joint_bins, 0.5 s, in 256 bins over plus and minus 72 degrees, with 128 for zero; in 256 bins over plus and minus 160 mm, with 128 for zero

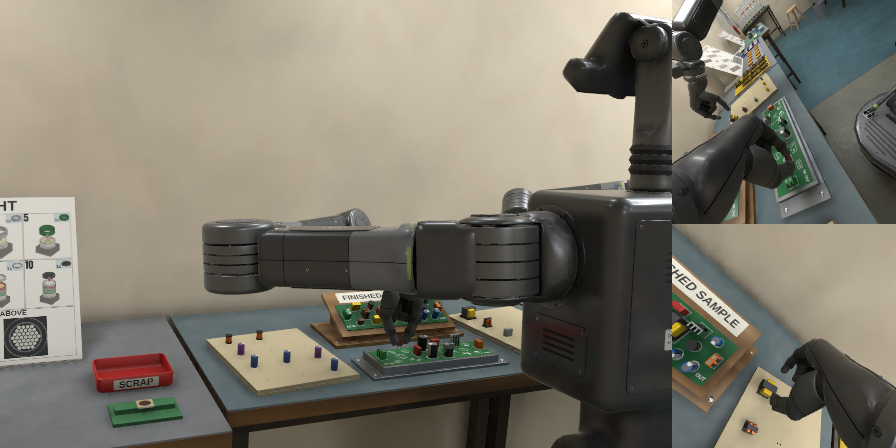R joints 102 33 -107 83 67 -51 53, 638 -152 875, 0 0 -100, 99 13 0, 22, tips 15 21 124, 15 72 125, 6 44 74, -10 40 66, -22 39 60. L joints 85 54 -86 109 108 -56 -41, 426 129 866, -1 -4 -100, -5 100 -4, 0, tips 16 -35 124, 16 -57 125, 7 -45 63, -10 -43 56, -22 -42 51. Torso joints 233. Camera -658 727 1301, 90 -38 -19, -38 -92 6

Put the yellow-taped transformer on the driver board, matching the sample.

126 127 126 128 125 131 131 59 128 128 128 128 128 128 128 128 128 128 128 128 128 128 128 126 128 125 127 127 131 126 1 128 128 128 128 128 128 128 128 128 128 128 128 128 128 128 128
